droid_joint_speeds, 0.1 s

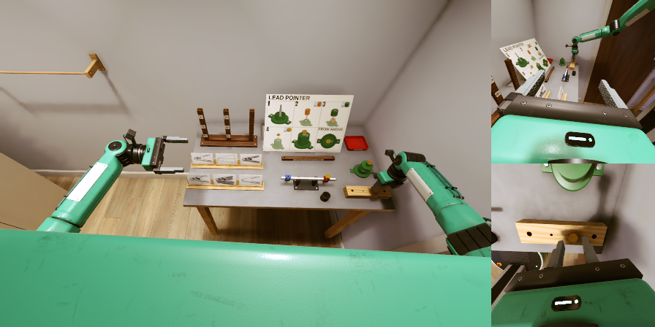R joints 28 42 -33 50 54 -68 -23, 565 -576 77, 0 -1 -100, 26 -97 1, 36. L joints 9 40 -16 86 128 -75 83, 521 247 329, 8 -99 -7, -100 -8 -6, 110. Torso joints 884. Base. Camera 125 3 911, 54 3 -84, 6 -100 0

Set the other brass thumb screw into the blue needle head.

[0.07, -0.14, -0.02, -0.33, -0.02, 0.15, -0.16, 0.68, 0.00, 0.00, 0.00, 0.00, 0.00, 0.00, 0.00, 0.00, -0.001, 0.000, 0.000, 0.00]
